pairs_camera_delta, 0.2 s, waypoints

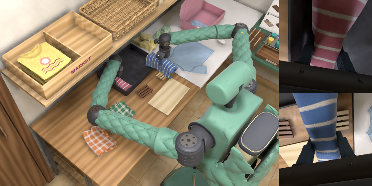R 160 -222 2079, -4 61 79, 61 -62 50, 43. L -172 -91 2134, -4 61 79, 61 -62 50, 43. Base. Camera 2474, 4 -61 -80

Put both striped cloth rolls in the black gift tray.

R: position x=+0 y=+0 z=+0 grip=-4 | L: position x=+0 y=+0 z=-1 rotation rx=+0.0 ry=+0.0 rz=-0.1 grip=-4 | base forward=+0 left=+0 turn_left=+0.0
